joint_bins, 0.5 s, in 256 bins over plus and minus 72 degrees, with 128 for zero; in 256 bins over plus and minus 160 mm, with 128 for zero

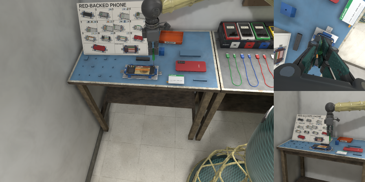R joints 93 38 86 102 92 88 -160, 744 -102 960, -1 0 -100, -69 73 0, 6. Torso joints 646. Base. Camera 271 425 1585, 46 -37 -81, -72 -69 -9

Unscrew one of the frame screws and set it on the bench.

131 128 125 128 130 127 224 0 125 128 128 128
